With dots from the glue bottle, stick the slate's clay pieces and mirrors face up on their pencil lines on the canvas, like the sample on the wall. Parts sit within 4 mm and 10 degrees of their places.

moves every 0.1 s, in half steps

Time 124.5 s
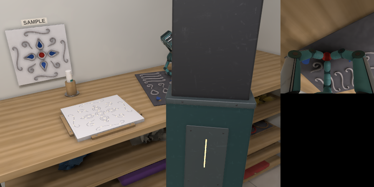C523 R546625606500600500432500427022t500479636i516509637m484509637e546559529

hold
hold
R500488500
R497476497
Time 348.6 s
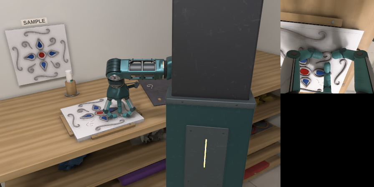C523 R474624489499600500508500400028t500477636i519511636m481511636e542560470

Rt500502499i497496498m502496498
Ri498496498m502496499
Ri498496498m502496498
Ri498496498m502496498
Rt500503498i498496498m502496498
R500500500i498496498m502496498
R500498500i498496498m502496498
Ri498496498m502496498
Rt500502499i498496498m502496498
Ri498496498m502496498
Ri498496498m502496498
Rt500503498i498496498m502496498
Ri498496498m502496498
Rt500502499i498497499m502497499
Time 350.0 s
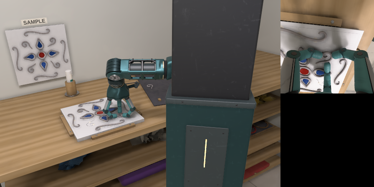C523 R474624489499600500508500400028t500477636i519511636m481511636e542560470

Rt500501500i499499500m501499500
Rt500499500i501500500m499500500
Ri501501500m499501500
Rt500498500i502501500m498501500
Rt500496500i503502500m496502500
Ri504502500m496502500
hold
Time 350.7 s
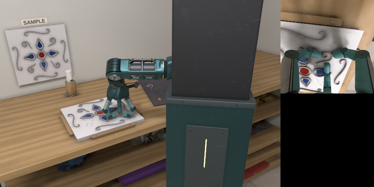C523 R474624489499600500508500400035t500473636i522513636m478513636e542560470

Rm498501500
hold
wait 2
R500498500
R502490501
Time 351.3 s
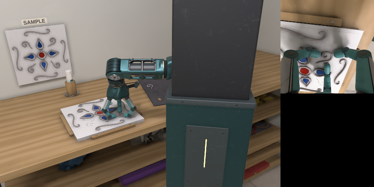C523 R474624489499600500508500400039t500472636i524514636m476514636e542560470

R503480503
R509478524
R518480548
R529486574
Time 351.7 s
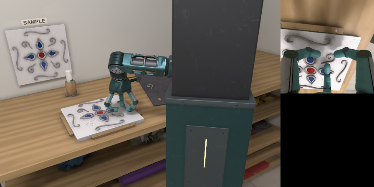C523 R477619496499600500509500400039t500472636i524514636m476514636e544560471

R535494593
R540498603
R542500606
R543500608
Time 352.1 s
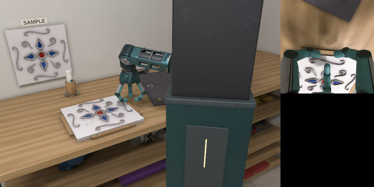C523 R486619518499600499508499400039t500472636i524514636m476514636e548561473

R543500608
R543500608501496498500
R542500610501494498500
R540500610502494501500
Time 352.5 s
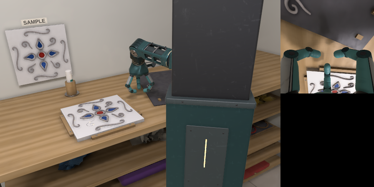C523 R496619542500600499511499401039t500472636i524514636m476514636e546560479

R541500608502492501500
R540500603503490499500
R540502599503488499500
R534506584502490501500
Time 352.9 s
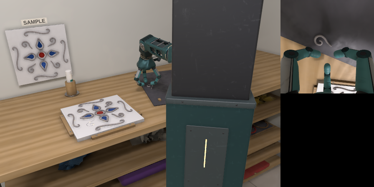C523 R505619564500600499519499402039t500472636i524514636m476514636e544557490

R525510565502492501500
R516514541502494501500
R508516521502496501500
R502510507
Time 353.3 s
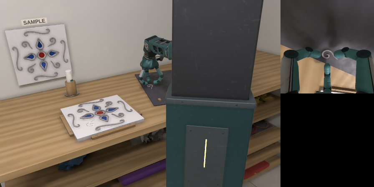C523 R508622572500600500523500403039t500472636i524514636m476514636e543555498

hold
hold
R500510500500498500500
R500520500
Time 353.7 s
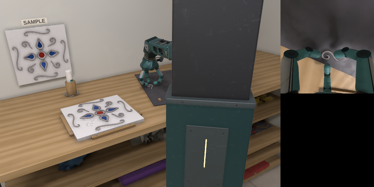C523 R508624572500600500524500403039t500472636i524514636m476514636e543555498

R500520500
R500514500
hold
hold
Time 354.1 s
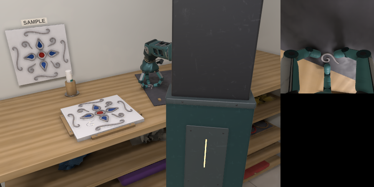C523 R508626572500600500524500403039t500472636i524514636m476514636e543555498

hold
Rt500506500i496498500m504498500
hold
Ri496498500m504498500
Rt500503500i496498500m504498500
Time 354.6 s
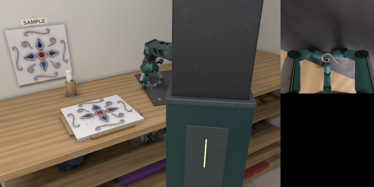C523 R508626572500600500524500403030t500478636i521512636m480512636e543555498

Ri496498500m504498500
Rt500503500i496498500m504498500
Rt500499500i498499499m502499499
Rt500501498i496498497m504498497
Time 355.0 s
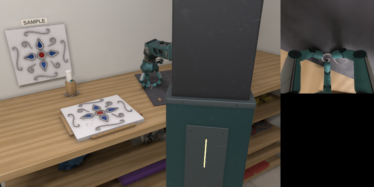C523 R508626572500600500524500403027t500479637i519511637m481511637e543555498

Ri495497496m505497496
Rt500502498i496498497m504498497
hold
hold
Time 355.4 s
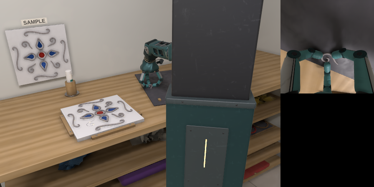C523 R508626572500600500524500403027t500478636i519511636m482511636e543555498

R500488500
R499476497500502500500
R487468487500514500500
R474466475498530499500
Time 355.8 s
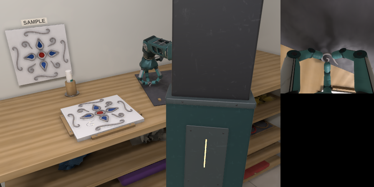C523 R506621570500600500517500401027t500478636i519511636m482511636e543555497

R461474458498548499500
R448484445501564498500
R439494436501578498500
R432498430500586500500
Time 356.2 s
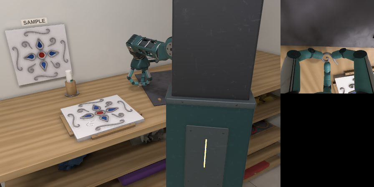C523 R494618558500600500466500406027t500478636i519511636m482511636e536554494

R430500423499592502500
R432498417501594504500
R437494417505594516500
R441490416511590531500
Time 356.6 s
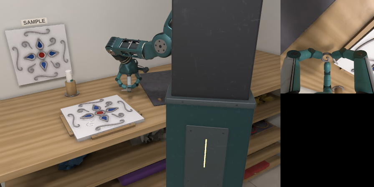C523 R480617541492599507414497449027t500478636i519511636m482511636e524550493

R448488414508586540500i496497497m503497498
R452488415501582549500
R452488415492580552500i496496497m503497498
R452488415482578551500i497496497m503497498
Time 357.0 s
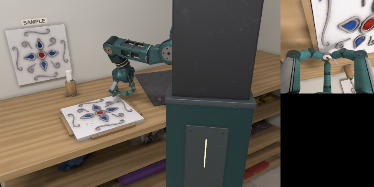C523 R468614523467592520407465507027t500478636i519511636m482511636e529555484

R450492413468580542500i497496497m503497498
R449498410455580530500i497496497m503497498
R451506411449578507500i497496498m503497498
R452512413447578487500i497496498m503497498
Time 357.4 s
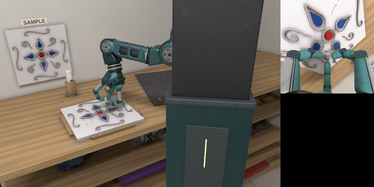C523 R458615504466593515435465567027t500478636i519511636m482511636e529555482

R452512415452578472500i497496498m503497498
R456512416461578464500i497496498m503497498
R460512416471578466500i497496498m503497498
R464512417482578471500i497496498m503497498
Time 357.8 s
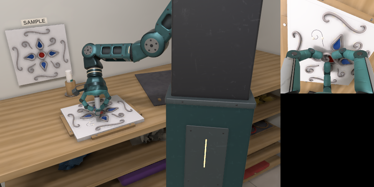C523 R450618486496600503480496598027t500478636i519511636m482511636e512547484

R470510423488570484500i497496498m503497498
R477512436495558496500i497496498m502497498
R486516460497540503500i497496498m502497498
R492516480499522504500i497496498m502497498
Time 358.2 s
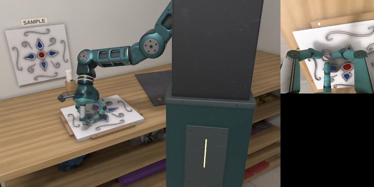C523 R446621474501600500517499599027t500478636i519511636m482511636e511546479

R496510492i497496498m502497499
R497504497i497496498m502497499
Ri497496498m502497499
Ri497496498m502497498
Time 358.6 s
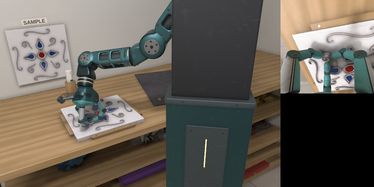C523 R445622473500600500519500598027t500478636i519511636m482511636e511547478

Ri497496498m502497498
R501506503t500503499i497496498m502497498
R501512503i497496498m502497498
R499512502i497496497m502497498
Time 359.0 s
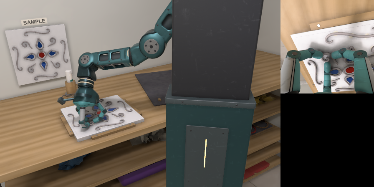C523 R445623474500600500519500598027t500478636i519511636m482511636e511546479

R500508500i497496497m502497498
R500506500i497496497m502497498
Ri497496498m502497499
R502502501t500502499i497496498m502497499
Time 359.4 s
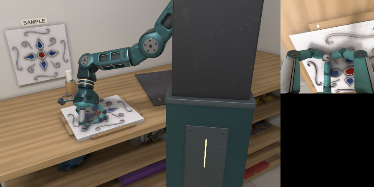C523 R445624474500600500519500598027t500478636i519511636m481511636e510546479

Ri497496498m502497499
Ri497496498m502497499
Ri497496498m502496499
Rt500503498i497496498m502496499
R502500501i497496498m502496499
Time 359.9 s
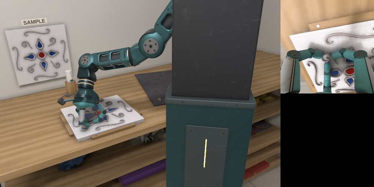C523 R445624474500600500519500598027t500478636i519511636m482511636e510546479

R502498501i497496498m502496499
Ri497496498m502496499
R500498500i497496497m502496498
Ri497496497m502496498
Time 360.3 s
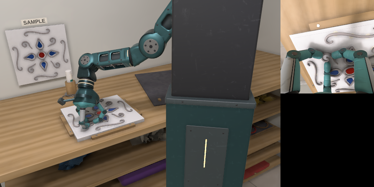C523 R445624474500600500519500598027t500478636i519511636m482511636e511546479

Ri497496498m502496498
Ri497496498m502496498
Ri497496498m502496498
Rt500502499i498497499m501497499
Rt500501500i499499500m500499500
Rt500499500i501500500m499500500
Rt500498500i501501500m499501500
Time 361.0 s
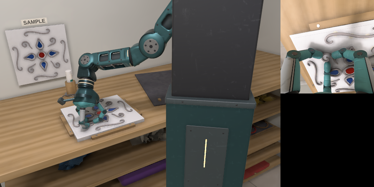C523 R445624474500600500519500598028t500477636i519511636m481511637e511546479

Rt500497500i502501500m498501500
Rt500496500i504502500m495503500
Rt500496500i504502500
hold
Ri502501500
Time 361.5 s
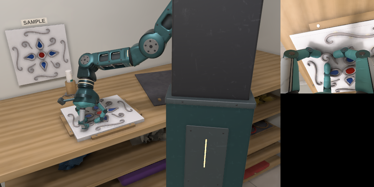C523 R445624474500600500519500598038t500472636i523513636m476514637e511546479

hold
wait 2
R500498500
R500488500
R500478500
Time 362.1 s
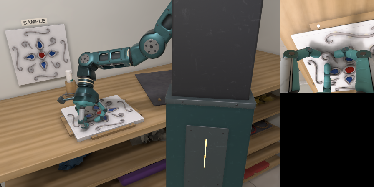C523 R445622474500600500519500598039t500472636i524514636m476514637e511546479

R500482500
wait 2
R500500500
Rt500504500i498499500m503499500
R504496501t500506500i496498500m504497500
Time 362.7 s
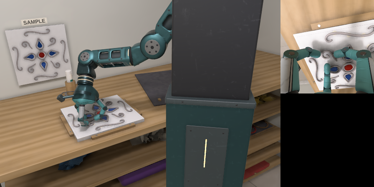C523 R445620474500600500519500598038t500473636i524514636m477514637e512547479

R509492505500504500500
R516492509500512500500t500504500i496498500m504497500
R522496511500516500500i496498500
R517506507t500498500i499500500m501500500
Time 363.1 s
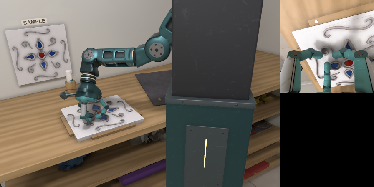C523 R448619475500600500526500597027t500479636i519511636m481511637e517550478

R508514502500504500500t500500499i497498498m503498498
Rt500501500i499499500m501499500
R500504500t500501500i498499499m502499499
Rt500503499i496498498m504498498
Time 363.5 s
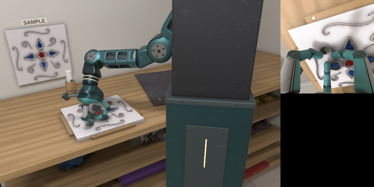C523 R449621476500600500528500596024t500479636i517510636m483510636e517550478

Rt500501501i500500501m500500501
Rt500501500i499499500m501499500
R500506500t500500501i502501502m498501502
R500512500499498502500m498501501
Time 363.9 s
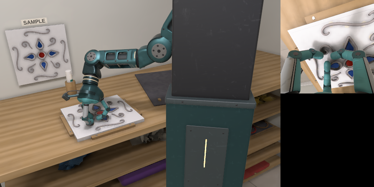C523 R449621476500600500528500596021t500480636i516509636m484509636e517550478

R500510500
R502508501
hold
hold
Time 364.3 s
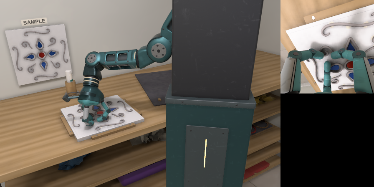C523 R449623476499600500527500596023t500481636i517510636m483510637e517550479

hold
R500502500
R500498500
R500494500
R500488500
R502486501
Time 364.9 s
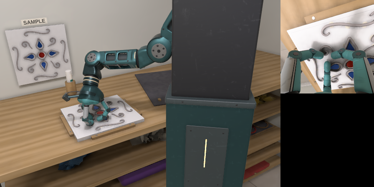C523 R449622476499600500527500596023t500480636i517510637m483510637e518550479

R502490501
hold
hold
hold
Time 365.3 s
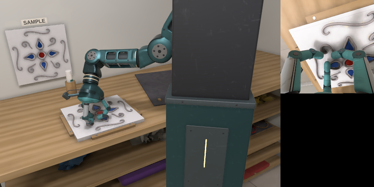C523 R450620476499600500527500596023t500480636i517510637m483510637e518551478

R494496498500496500500t500495500i505503500m495503500
R489492494500490500500t500492500i507504500m493504500
R484492491500482500500
R480496489500476500500
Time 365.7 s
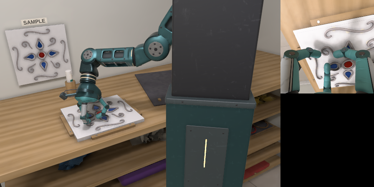C523 R447619474499600500517500599037t500473636i523513637m477513637e515549479

R485500493500482500500
R492504498500492500500
R498504499
hold
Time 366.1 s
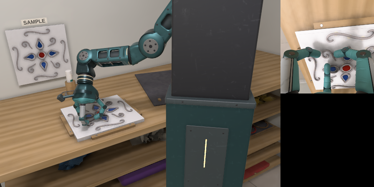C523 R445620474500600500511500599039t500472636i524514637m476514637e510546479

hold
hold
R500512500500498500500
R501522498500496500500
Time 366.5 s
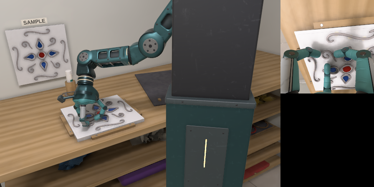C523 R445621474500600500510500600039t500472636i524514637m476514637e510546479

R501520498
R498512499
hold
hold
R502500501
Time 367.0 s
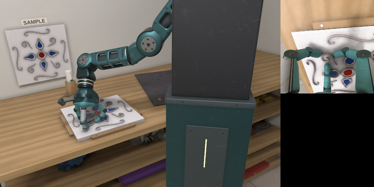C523 R445624474499600500509500600039t500472636i524514637m476514637e508545479

hold
Rt500504500i497498500m503498500
Rt500506500i495497500m505497500
hold
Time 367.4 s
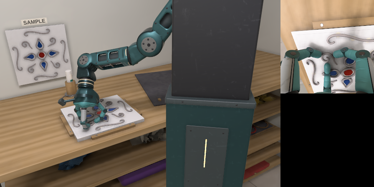C523 R445624474499600500509500600034t500475636i522513637m478513637e509545479

Rt500504500i495497500m505497500
Ri495497500m505497500
Rt500503500i495497500m505497500
Rt500499499i498499498m502499498
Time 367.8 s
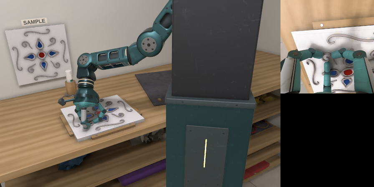C523 R445624474499600500509500600026t500478637i518511638m482511638e509545479

R500502500t500502498i495497496m505497496
Rt500502497
hold
hold
R500496500t500502499
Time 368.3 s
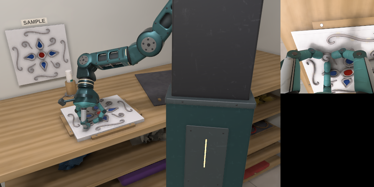C523 R445624474499600500509500600026t500478636i518511637m482511637e509545479

R500492500
hold
hold
hold
